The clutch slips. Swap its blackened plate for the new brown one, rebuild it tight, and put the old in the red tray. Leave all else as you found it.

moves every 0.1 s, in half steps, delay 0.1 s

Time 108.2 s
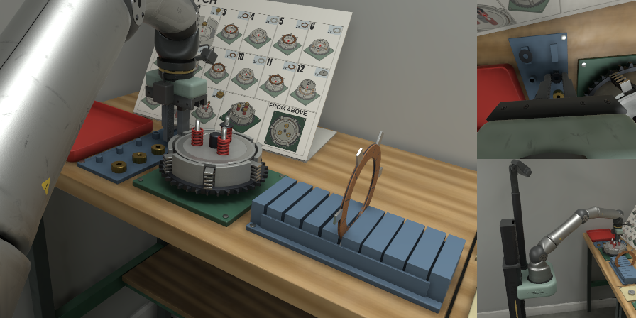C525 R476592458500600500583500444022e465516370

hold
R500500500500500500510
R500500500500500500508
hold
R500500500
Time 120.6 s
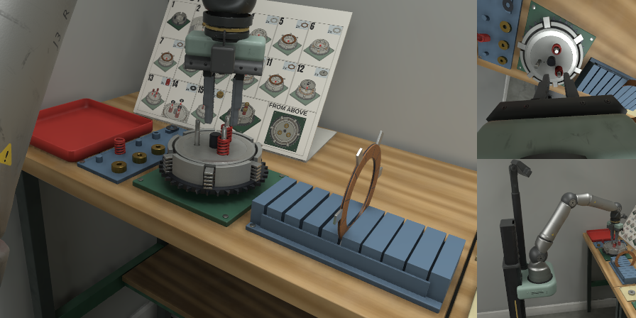C525 R499567419500600500600500492028e474481336

R500534500
R500524500
hold
hold
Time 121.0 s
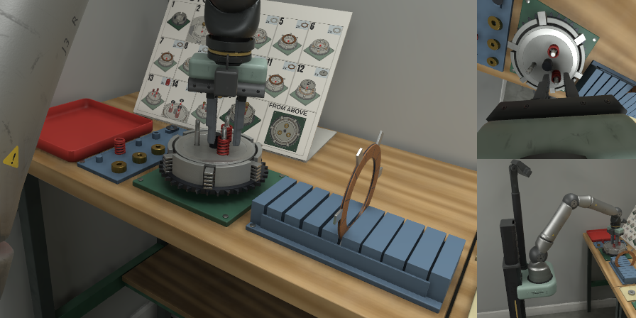C525 R499574419500600500600500492028e475483338

hold
R500500500500500500472
hold
hold
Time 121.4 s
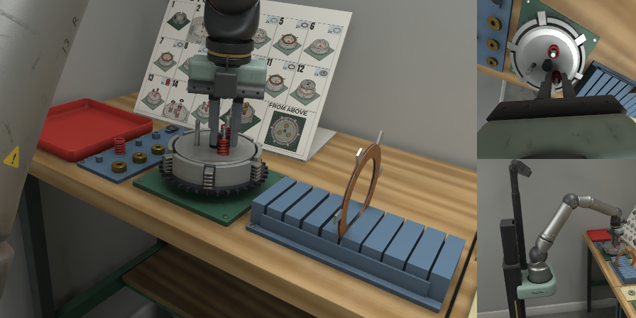C525 R499574419500600500600500492019e475483338

hold
R500488500
R500466500
R499448498
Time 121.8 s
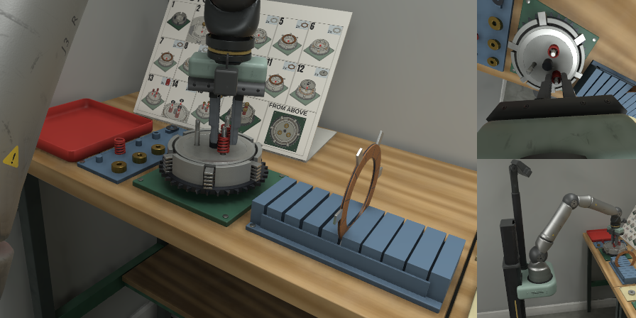C525 R499572419500600500600500492019e475483338

R500444500
R482450506500506500500
R450460516500514500500
R423476524500518500500
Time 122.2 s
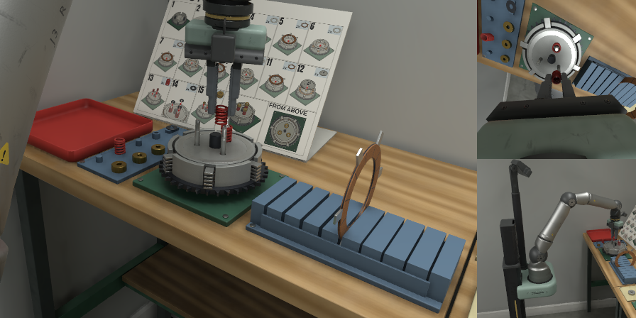C525 R496560420500600500599500489019e473480335

R410496529500520500500
R402508529500520500500
R402510529500518500500
R404512531501518502500
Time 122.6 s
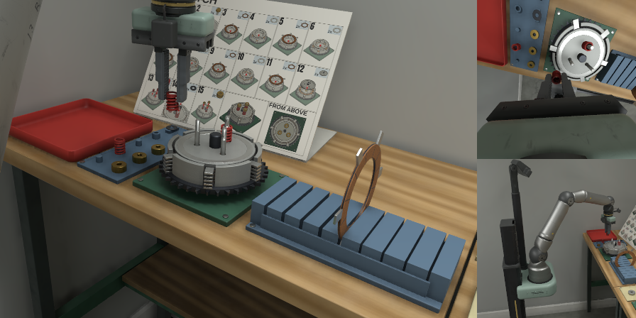C525 R476560426501600500597499474019e466481338

R404514531501518502500
R407524528500520500500
R416540527500522500500
R432560522500522500500
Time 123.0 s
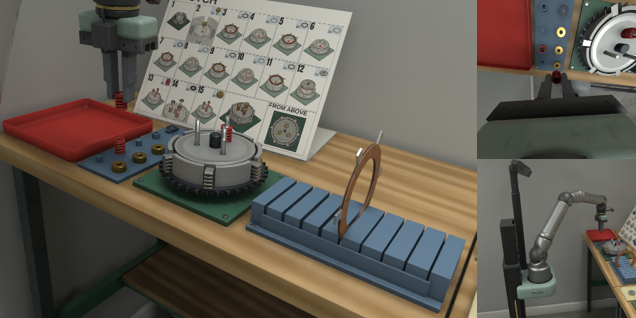C525 R455564433500600500592500460019e458484344

R453574514501520502500
R476578508501518502500
R492574503500516500500
R498552501500510500500
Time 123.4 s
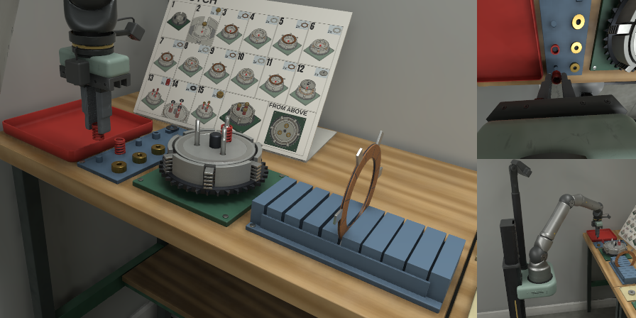C525 R446580435500600500584500446019e453490350

R499522498
hold
hold
hold
R500504500
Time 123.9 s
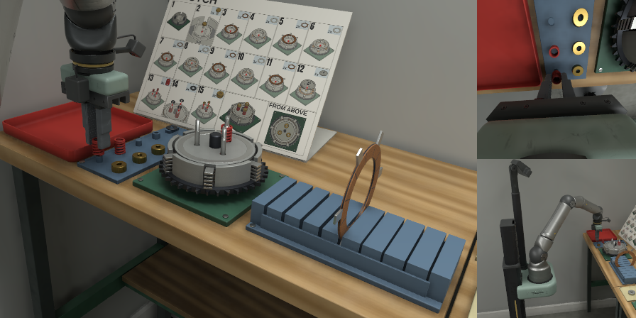C525 R446585435500600500583500444019e452491352

R501510502
R501518502
R500522500
R499514498
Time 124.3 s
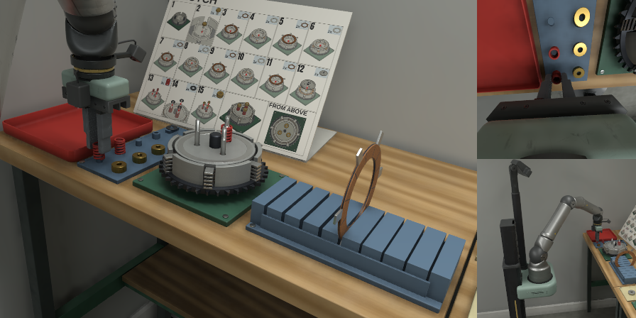C525 R446588436500600500583500444019e452492353

R500504500
hold
hold
R500502500500500500510
R500502500500500500509
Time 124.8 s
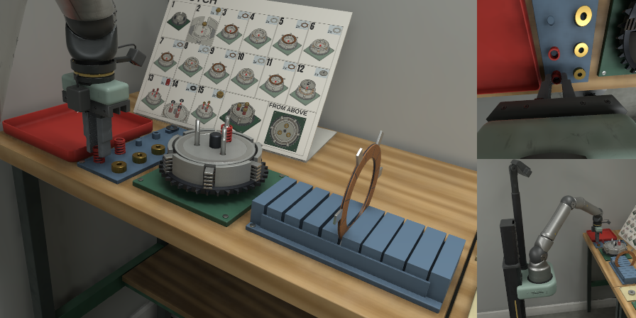C525 R446589435500600500583500444019e452493354

hold
hold
R500480500
R500446500
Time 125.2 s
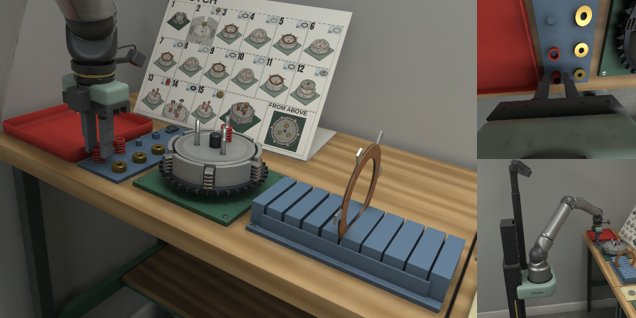C525 R446590435500600500583500444028e452493354

R512420499
R527414500
R548424498
R570440494
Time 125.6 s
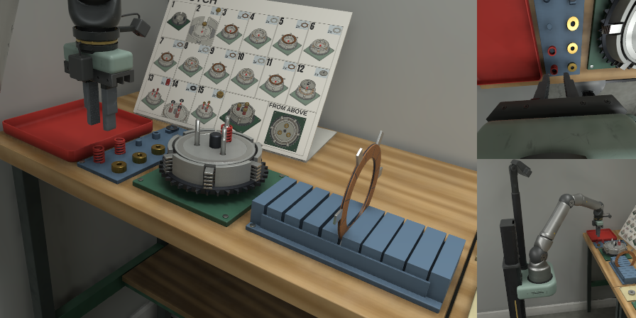C525 R449574435500600500583500444028e453489349

R587460494
R595478495
R597488494
R597490494
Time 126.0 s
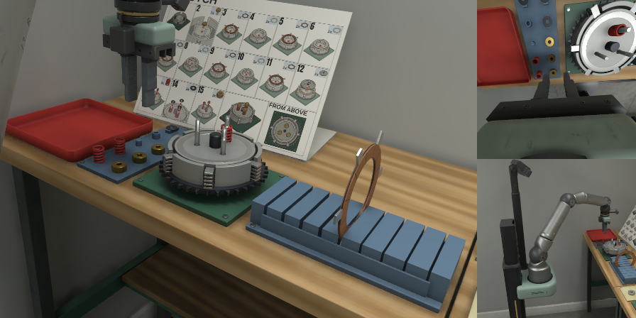C525 R467564434500600500583500444028e460486346

R597490494
R597494494
R590504494
R575522495
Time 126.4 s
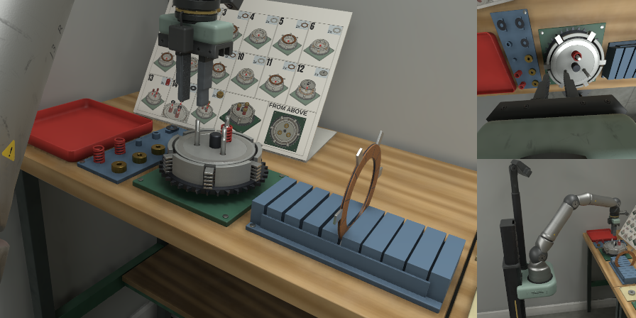C525 R489562433500600500583500444028e469487346

R552534497
R522538499
R503538500
R500534500
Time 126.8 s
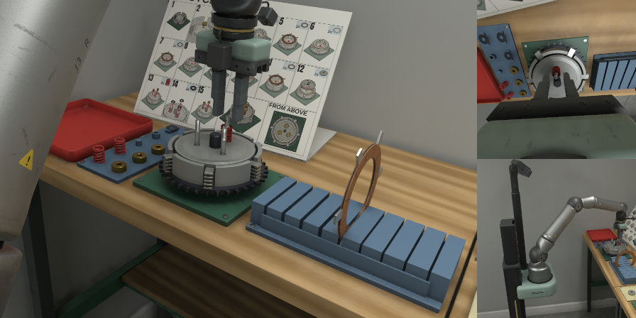C525 R500569432500600500583500444028e474490348

R500524500
hold
hold
hold
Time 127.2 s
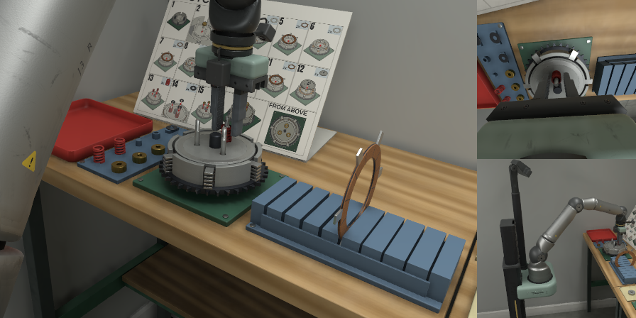C525 R500574432500600500583500444028e474491349

R500500500500502500472
hold
R500500500500500500500
hold
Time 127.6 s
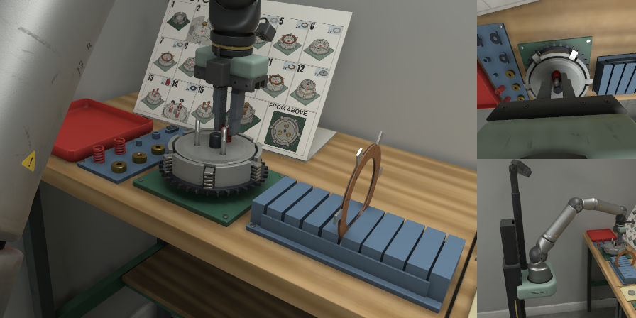C525 R500574432500600500582500443019e474491349

R500488500
R500466500
R500448500
R500444500
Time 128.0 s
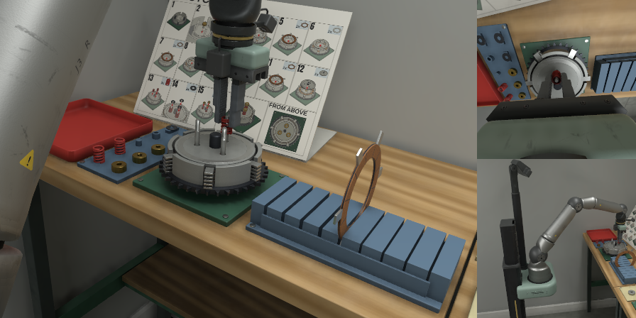C525 R500569432500600500582500443018e474490348

R483452510
R453462527
R426478541
R412498549
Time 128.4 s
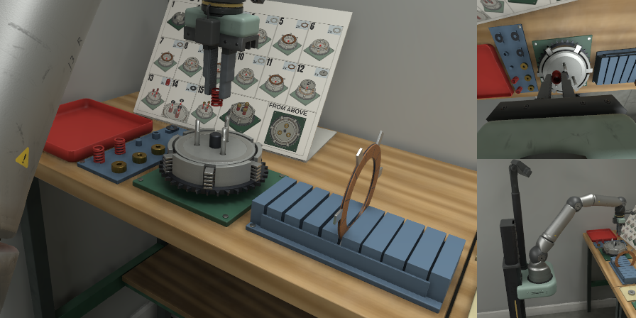C525 R493559436500600500582500443018e472490348

R409512551
R407516553
R412524552
R418540547
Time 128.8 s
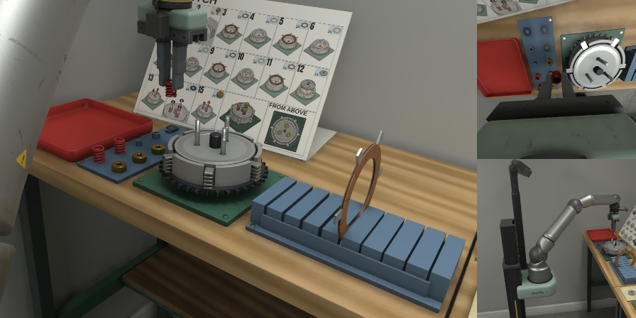C525 R473561447500600500582500443018e464497357

R434560538
R454578526
R475582516
R490576507
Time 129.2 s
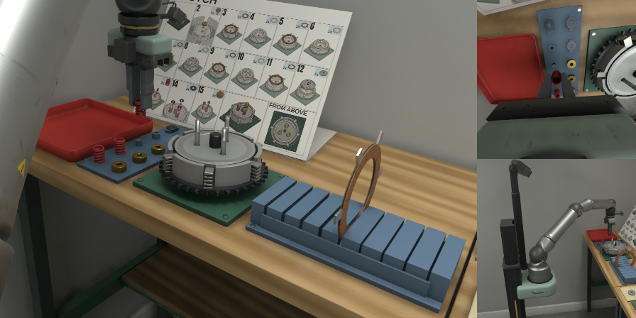C525 R460576455500600499582500443018e458506365

R498554501
R499524498
hold
R500498500
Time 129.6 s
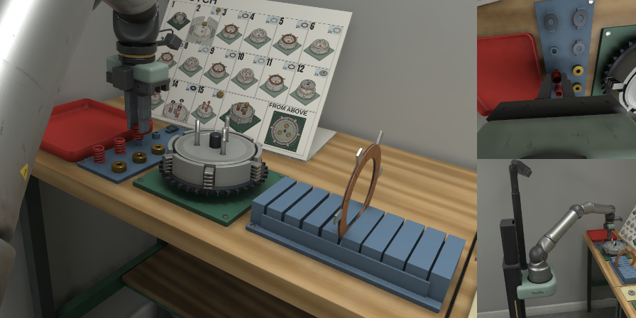C525 R459586455500600500582500443018e457509367

hold
R502502499
R502506499
R501512502
R501520502
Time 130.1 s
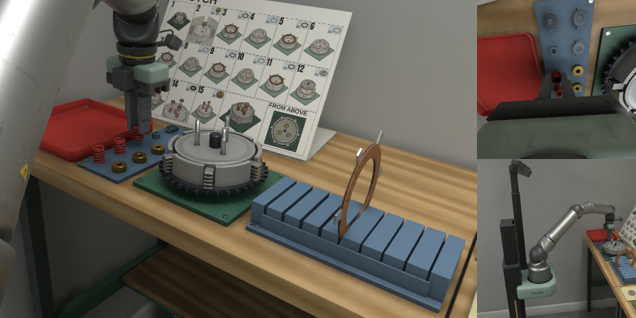C525 R459586455500600500582500443018e458509367

R500520500
hold
hold
hold
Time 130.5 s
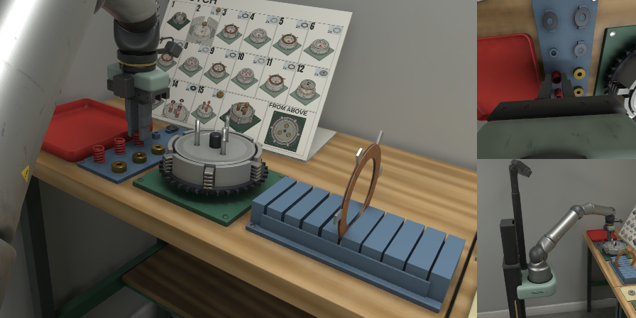C525 R459589455500600500582500443018e458510367

R500500500500500500510
R500500500500500500507
hold
hold
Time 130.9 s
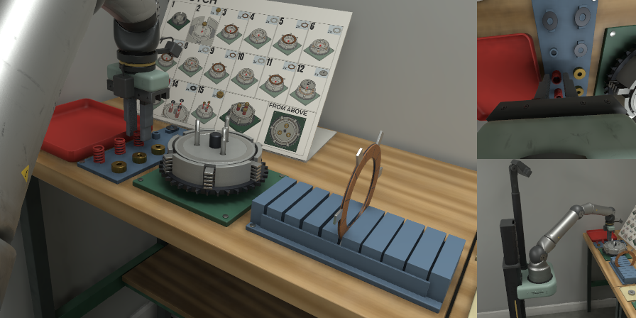C525 R459589455500600500582500443025e458510367

R500480500
R502444499
R510416490
R525408480
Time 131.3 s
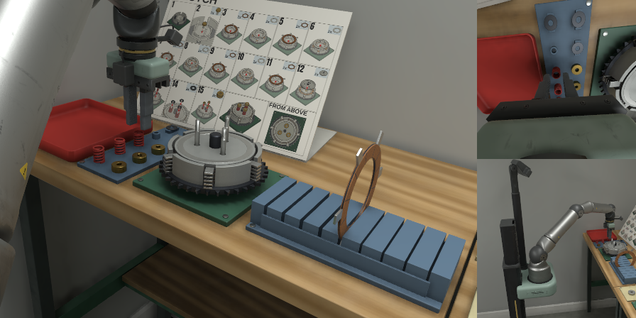C525 R460581455500600500582500443025e458509366

R544422465
R562444453
R573462444
R579476438
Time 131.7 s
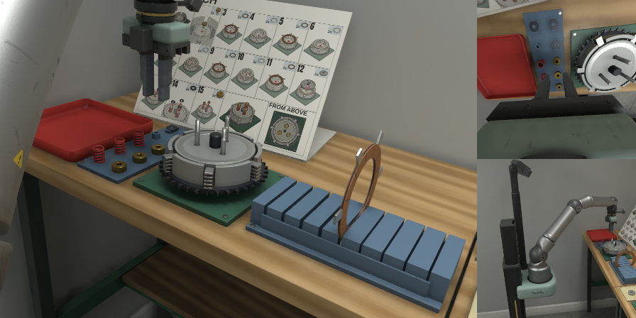C525 R471566446500600500582500443025e462498358

R582486436
R582488436
R574498442
R562512450
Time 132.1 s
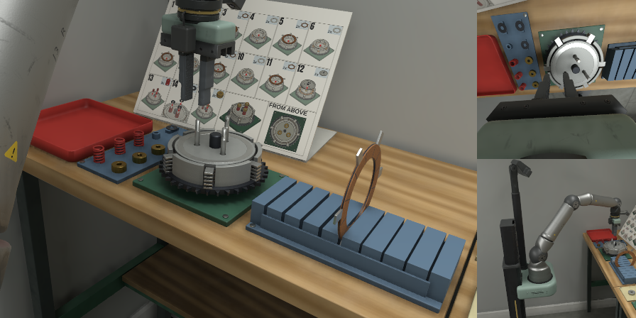C525 R489562432500600500582500443025e468488346

R545524467
R519530486
R502534499
R498538501
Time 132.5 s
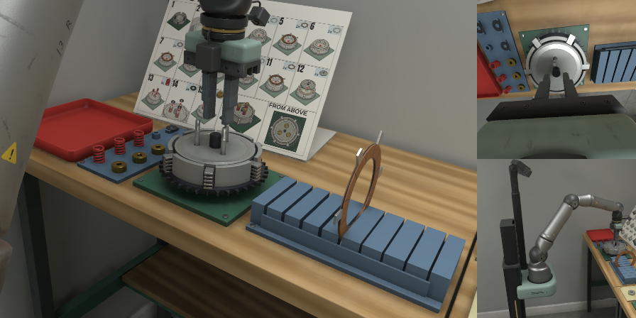C525 R496568426500600500582500443025e472485342

R500538500
R500538500
R500528500
hold
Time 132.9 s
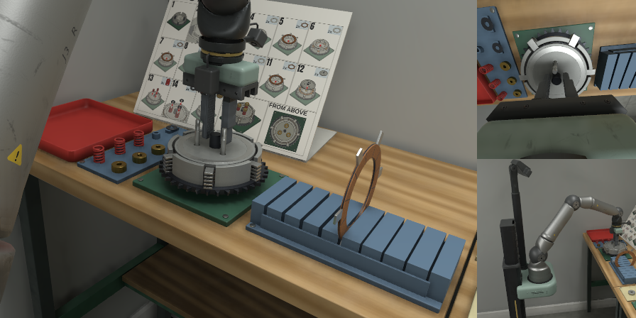C525 R496576426500600500582500443025e472487344

hold
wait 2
R500500500500500500474
hold
hold
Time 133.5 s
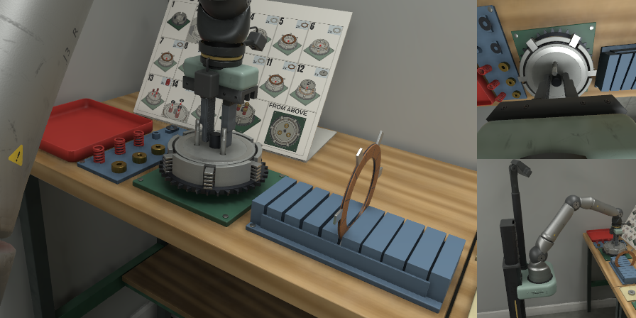C525 R496577426500600500582500443025e472487345

hold
R500486500
R500462500
R500442500
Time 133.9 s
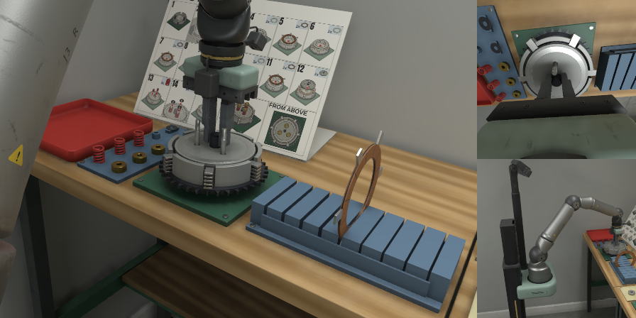C525 R496576426500600500582500443019e472487344

R500436500
R520444500
R556456502
R588476503
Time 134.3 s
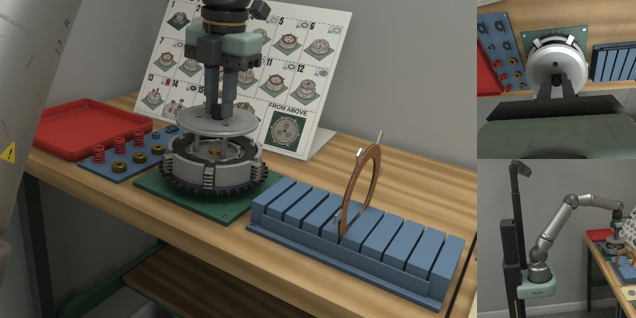C525 R498563426500600500583500444019e472485342

R601496503
R608508503
R610512502
R607518501
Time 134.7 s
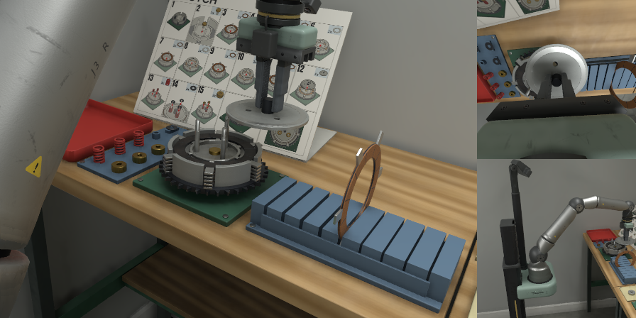C525 R519561427500600500582500443019e482491345

R603526502
R591540503
R570560501
R546572501
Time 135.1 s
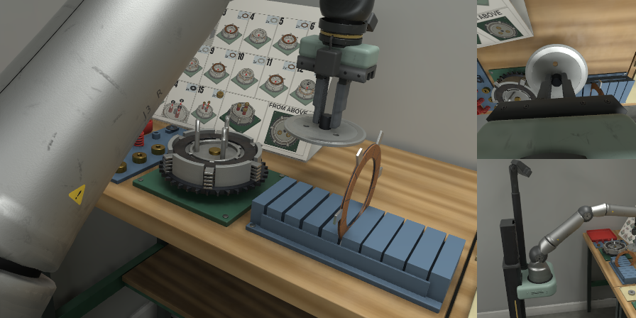C525 R542568427500600500582500443019e494502351

R524574500
R508570501
R500564500
R500552500
